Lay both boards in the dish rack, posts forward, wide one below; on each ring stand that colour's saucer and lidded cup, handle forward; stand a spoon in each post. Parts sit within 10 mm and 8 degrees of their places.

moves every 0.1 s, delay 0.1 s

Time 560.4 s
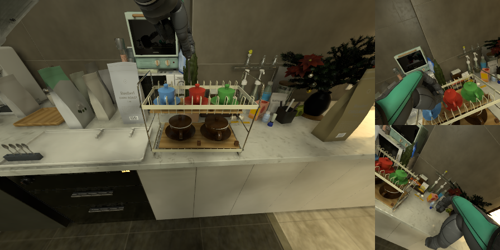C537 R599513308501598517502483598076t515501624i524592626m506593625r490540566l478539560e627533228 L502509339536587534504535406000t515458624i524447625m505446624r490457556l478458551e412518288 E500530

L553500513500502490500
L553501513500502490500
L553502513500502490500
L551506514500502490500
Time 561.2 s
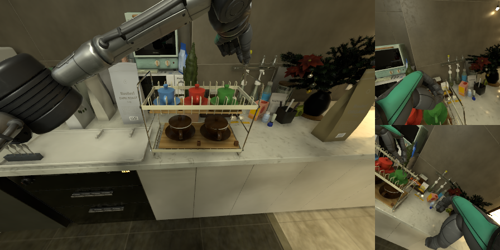C537 R599514308501598517502483598076t515501624i524592626m506593625r490540566l478539560e626533227 L542517350556577530505532406000t515458624i524447626m506445624r490457556l478458551e438522297 E500530

L499517502
L499506500
hold
hold
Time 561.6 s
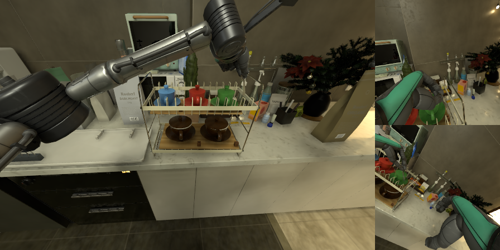C537 R599514309501599517502483598076t515501624i524592626m506593625r490540566l478539560e627534227 L543525351557576530506533406000t515458624i524447626m507445625r490457556l478458551e438527297 E500530

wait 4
L500499500
hold
L499499500
L499499500
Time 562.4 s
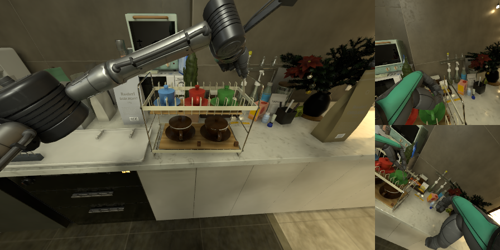C537 R599514309501598517502483598076t515501624i524592626m506593625r490540566l478539560e627534227 L543525351557576530506533406000t515458624i524447626m507445625r490457556l478458551e437527298 E500530

hold
hold
L496508497
L493516494499500499500t499485494m499507497
L494519495
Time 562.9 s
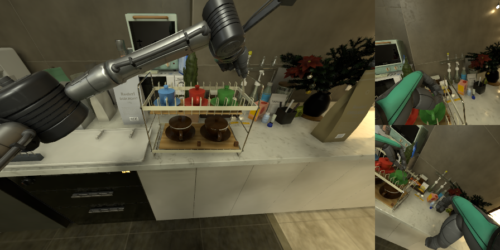C537 R599514309501598517502483598076t515501624i524592626m506593625r490540566l478539560e627534227 L542525351557576530506533406000t515458624i524447626m507445625r490457556l478458551e437527298 E500530

L498514499
L501508500
hold
hold
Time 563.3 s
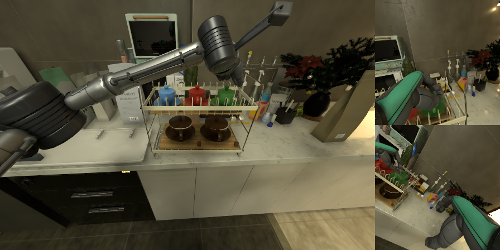C537 R599514309501598517502483598076t515501624i524592626m506593625r490540566l478539560e627534227 L541531350558576530506532405000t515458624i524447626m506445625r490457556l478458551e434531298 E500530

hold
hold
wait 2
L500500500
L500502500
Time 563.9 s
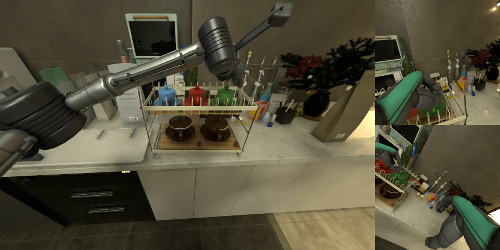C537 R599514309501598517502483598076t515501624i524592626m506593625r490540566l478539560e627534227 L541531350558576529506532405000t515458624i524447626m506445625r490457556l478458551e434531298 E500530

L501504501
L501505501
L501506501
L501506501
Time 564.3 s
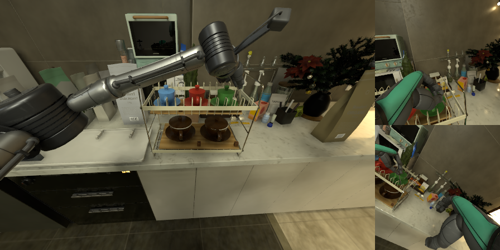C537 R599514309501598517502483598076t515501624i524592626m506593625r490540566l478539560e627534227 L542533350558576529506532405000t515458624i524447626m506445625r490457556l478458551e435532298 E500530

L501505501
L501504501e499498500
L501503501
L500502502
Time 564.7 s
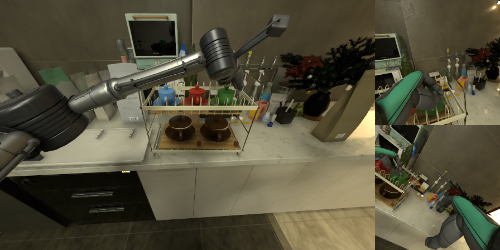C537 R599514309501598517502483598076t515501624i524592626m506593625r490540566l478539560e627533227 L542535351558576529506532405000t515458624i524447626m506445625r490457556l478458551e435532298 E500530

hold
L500501500
L500501500
hold
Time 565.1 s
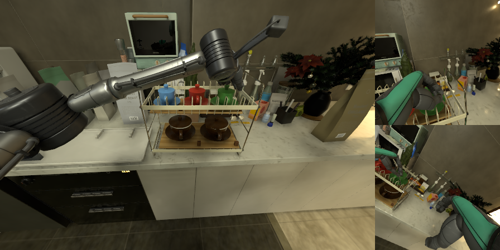C537 R599514308501598517502483598076t515501624i524592626m506593625r490540566l478539560e627533228 L542535351558576529506532405000t515458624i524447626m506445625r490457556l478458551e435531298 E500530

L500500501
L501501501500500501500
L502500502499499502500
L504499503497499504500
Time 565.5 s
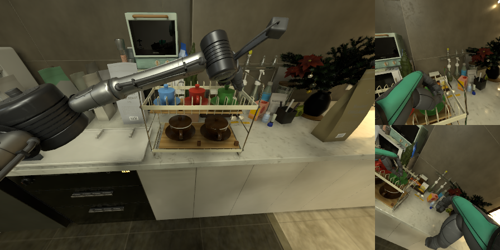C537 R599514308501598517502483598076t515501624i524592626m506593625r490540566l478539560e627533227 L542536352557577529506532405000t515458624i524447626m506445625r490457556l478458551e436531298 E500530

L506499503496499505500
L506499503495499506500
L506499504496499506500
L506499504496499505500
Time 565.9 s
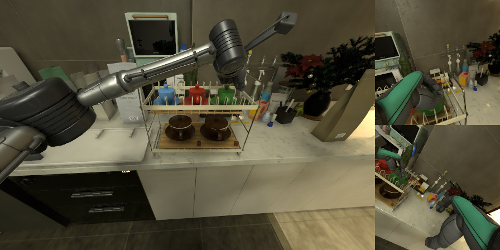C537 R599514308501598517502483598076t515501624i524592626m506593625r490540566l478539560e627533227 L544536353551582526505527404000t514458624i524447626m506445625r490457556l478458551e440529298 E500530

L505500504496499505500
L505500504497499504500
L505501503498499505500
L506502502499499505500
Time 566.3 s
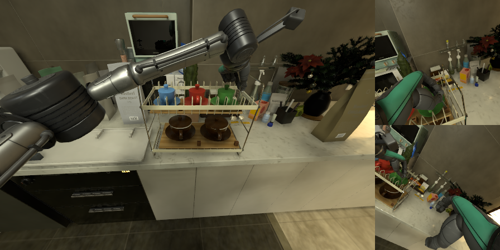C537 R599514308501598517502483598076t515501624i524592626m506593625r490540566l478539560e627533227 L546536354545586522505522403000t514458624i524447626m506445625r490457556l478458551e446526298 E500530

L506503501500499505500
L504504502500499504500
L503504502500500504500
L502504503500500503500t499486494i498509496
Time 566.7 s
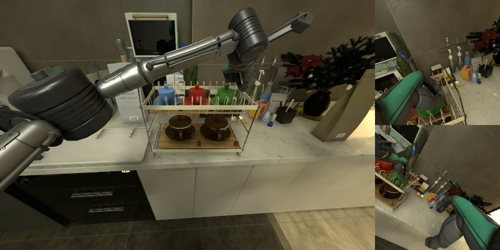C537 R599514308501598517502483598076t515501624i524592626m506593625r490540566l478539560e627533228 L548538355539589522505522403000t514458624i524447626m506445625r490457556l478458551e450525297 E500530

L502504503
L501503502499500501500
hold
L500500500500500500500
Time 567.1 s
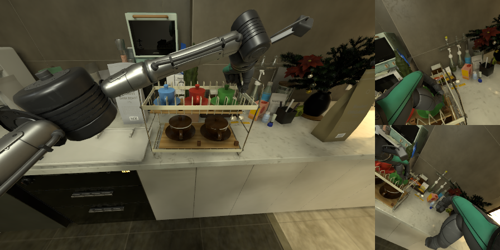C537 R599514308501598517502483598076t515501624i524592626m506593625r490540566l478539560e627533228 L549539356537591521504521402000t514458624i524448625m506445625r490457556l478458551e452525297 E500530

L500500500
hold
hold
hold
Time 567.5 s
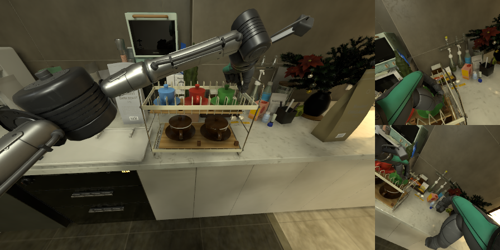C537 R599514308501598517502483598076t515501624i524592626m506593625r490540566l478539560e627533227 L549538356537590521504522402000t514458624i524448625m506445625r490457556l478458551e452525297 E500530

hold
Lt500492497i499504498m500504498
Lt500499500i500501500m500501500
Lt500501500i500499500m500499500
Lt500502500i500499500m500499500
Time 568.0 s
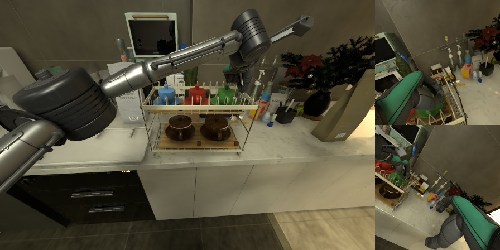C537 R599514308501598517502483598076t515501624i524592626m506593625r490540566l478539560e627533228 L549538356537590521504522402000t514459624i525447625m506445625r490457556l478458551e452525297 E500530

Lt500502500i500498500m500498500
Lt500502500i500498500m500497500
Lt500508500i499492500m500493500r500502502l500501501
Lt500507500r500503504l501502505
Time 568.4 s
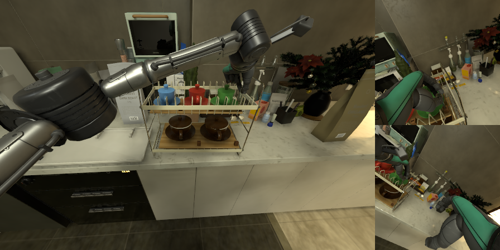C537 R599514308501598517502483598076t515501624i524592626m506593625r490540566l478539560e627533227 L549539356537590521504522402004t514462624i525445625m506441625r490457556l478458551e452525297 E500530

Lm500498500r500501506l500501504
Lt501502500r500500504l500501503
Lr500500502l501502503
Lr500500502l501502503
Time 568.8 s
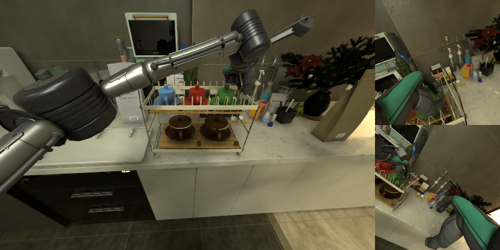C537 R599514308501598517502483598076t515501624i524592626m506593625r490540566l478539560e627533227 L549539356537590521504522402016t515468624i524438625m506438625r490460562l478461556e452525297 E500530

Lr500500502
Lr500500502
Lr500500502l500499501
L499498499r500500502
L498489498l500499501
L496477497
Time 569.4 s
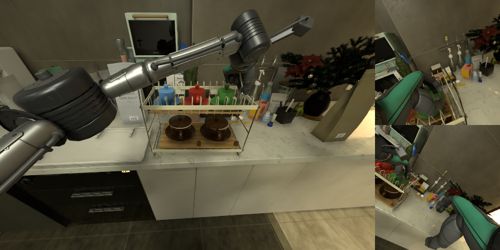C537 R599514308501598517502483598076t515501624i524592626m506593625r490540566l478539560e627533227 L548539356537590521504522402016t515468624i524438625m506438625r490460565l479461559e452525297 E500530

L494462494
L492453489
L484451484501500501500
L474457482501499502500e482477494
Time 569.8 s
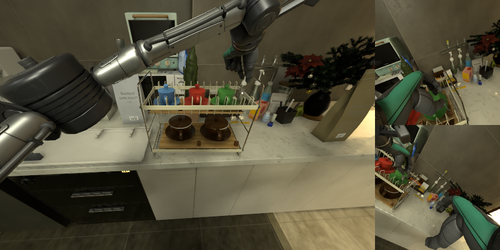C537 R599514308501599517502483598076t515501624i524592626m506593625r490540566l478539560e627533227 L546525353537590521504522402016t515468624i524438626m506438625r490460566l478461559e452519295 E500530

L459471483501499504500
L449485484502499505500
L443495486502499506500
L442498486502499506500
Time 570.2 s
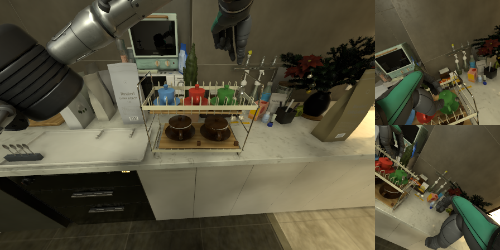C537 R599514308500598517502483598076t515501624i524592626m506593625r490540566l478539560e627533228 L532513346533591524504524403016t515468624i524438626m506438625r490460566l478461559e441513294 E500530

L443499486502499507500e452502491
L443499486502499507500
L443498486501499507500
L443497485501499506500
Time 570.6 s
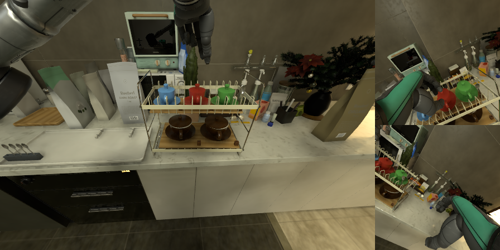C537 R599513308501599517502483599076t515501624i524592626m506593625r490540566l478539560e627533228 L509511341525593528503528404016t515468624i524438625m506438625r490460566l478461559e422514291 E500530

L442498486502499506500
L442499486502499507500e457506477
L443499486502499507500e458505473
L443498485502499507500
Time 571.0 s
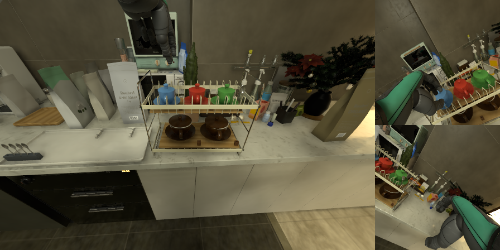C537 R599513308501599517502483598076t515501624i524592626m506593625r490540566l478539560e627533227 L485511336517593532502532405016t515468624i524438626m506438625r490460566l478461559e405517284 E500530

L443499485501499506500
L443497486501499506500
L444498487502499506500
L445498487502499507500
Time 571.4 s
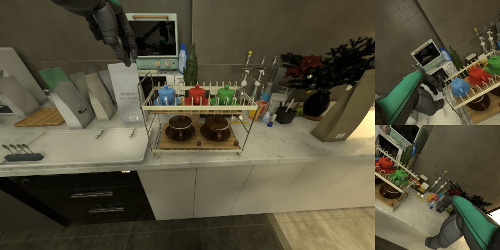C537 R599514309501598517502483598076t515501624i524592626m506593625r490540566l478539560e627533227 L462510330509593535501535406016t515468624i524438626m506438625r490460566l478461559e389522272 E500530

L455498488501499505500
L467498491501499504500
L482499495
hold
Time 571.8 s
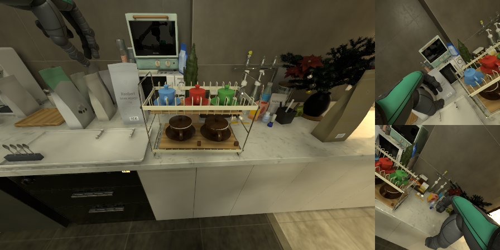C537 R599514309501598517502483598076t515501624i524592626m506593625r490540566l478539560e627533228 L443510326502593537499537407016t515468624i524438626m506438625r490460566l478461559e379526259 E500530

hold
hold
hold
B500501500
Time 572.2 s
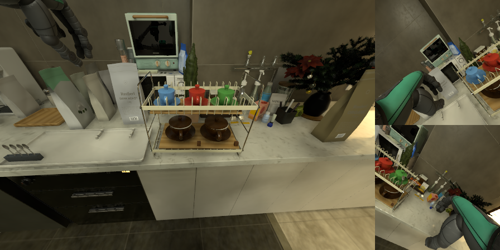C537 R599514309501598517502483598076t515501624i524592626m506593625r490540566l478539560e627533227 L441510325501593537499537407016t515468624i524438626m506438625r490460566l478461559e378527258 E500530

B500504500
B500509500
B500515501
B500521501
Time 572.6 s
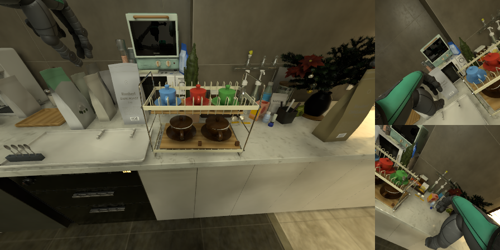C537 R599514309500598517502483598076t515501624i524592626m506593625r490540566l478539560e627533227 L441510325501593537499537407016t515468624i524438626m506438625r490460566l478461559e378527258 E500530

B501527501
B501532501
B501536502
B500541502
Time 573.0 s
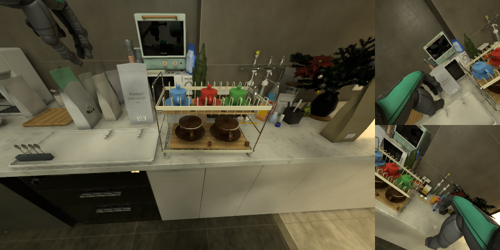C537 R599514309500598517502483598076t515501624i524592626m506593625r490540566l478539560e628533227 L441510325501593537499537407016t515468624i524438625m506438625r490460566l478461559e380527258 E500530

B500545502
B500550502
B501553503
B501557503
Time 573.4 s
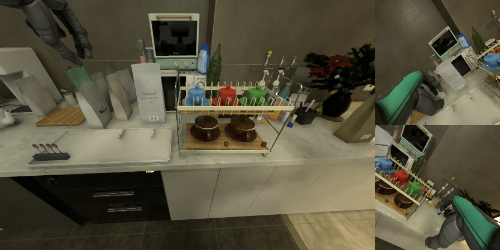C537 R599514309500598517502483598076t515501624i524592626m506593625r490540566l478539560e626533228 L441510325501593537499537407016t515468624i524438626m506438625r490460566l478461559e378527258 E500530

B501560503
B501563502
B501565503
B501567503
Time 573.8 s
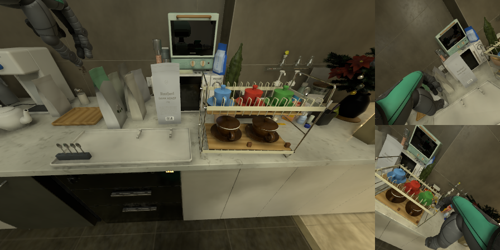C537 R599514309501598517502483598076t515501624i524592626m506593625r490540566l478539560e630533227 L441510325501593537499537407016t515468624i524438626m506438625r490460566l478461559e381527258 E500530

B501569503
B501570503
B501571503
B501571503
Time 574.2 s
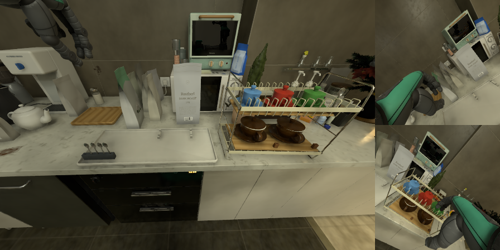C537 R599514309501598517502483598076t515501624i524592626m506593625r490540566l478539560e627533227 L441510325501593537499537407016t515468624i524438626m506438625r490460566l478461559e378527258 E500530

B501570503
B501569504
B501568503
B501567503
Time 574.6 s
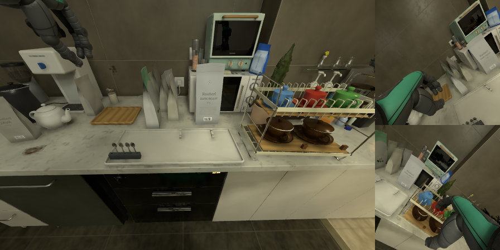C537 R599514309501598517502483598076t515501624i524592626m506593625r490540566l478539560e630533227 L441510325501593537499537407016t515468624i524438626m506438625r490460566l478461559e382527258 E500530

L500500500 B501564503
B500562503
B500559502
B501556502
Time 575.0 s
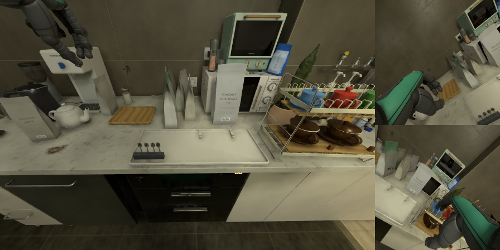C537 R599514309501599517502483598076t515501624i524592626m506593625r490540566l478539560e630533227 L441510325501593537499537407016t515468624i524438626m506438625r490460566l478461559e382527258 E500530

B501552503
B501548503
B500543502
B501539501
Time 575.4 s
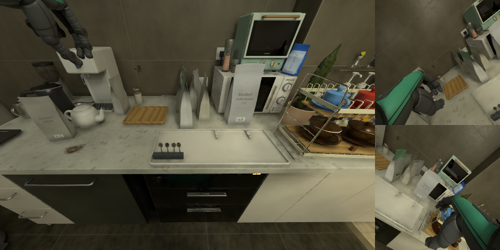C537 R599514309501599517502483598076t515501624i524592626m506593625r490540566l478539560e629533227 L441510325501593537499537407016t515468624i524438626m506438625r490460566l478461559e381527258 E500530

B500534501
B501529502
B500524502
B501519501
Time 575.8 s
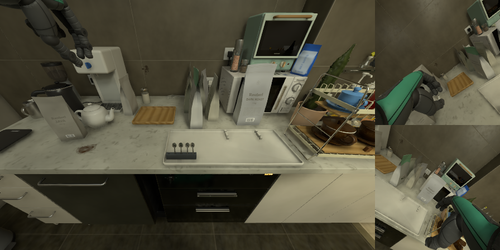C537 R599514309501598517501483598076t515501624i524592626m506593625r490540566l478539560e629533227 L441510325501593537499537407016t515468624i524438626m506438625r490460566l478461559e380527258 E500530

B500513500
B500507500
hold
hold
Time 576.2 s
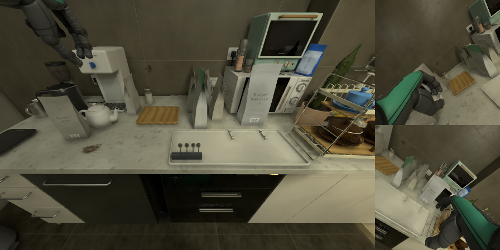C537 R599514309501599517502483598076t515501624i524592626m506593625r490540566l478539560e627533227 L441510325501593537499537407016t515468624i524438626m506438625r490460566l478461559e379527258 E500530

hold
hold
hold
hold
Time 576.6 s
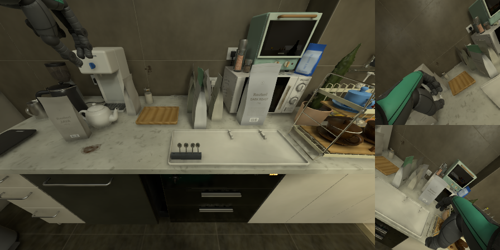C537 R599514309501598517502483598076t515501624i524592626m506593625r490540566l478539560e627533227 L441510325501593537499537407016t515468624i524438626m506438625r490460566l478461559e378527258 E500530

hold
hold
L509513503499500498500t500503500i500498500m501497500
L517528507497500496500
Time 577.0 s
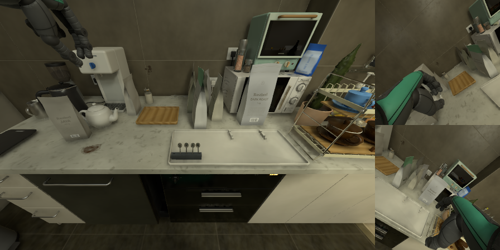C537 R599514309501598517502483598076t515501624i524592626m506593625r490540566l478539560e627533227 L442510325501593537499537407016t515469624i524438625m506438625r490460566l478461559e378527258 E500530

L524542511496501495500i500498500m500498500
L528546513496501494500
L530550513495501493500
L531550512495501493500
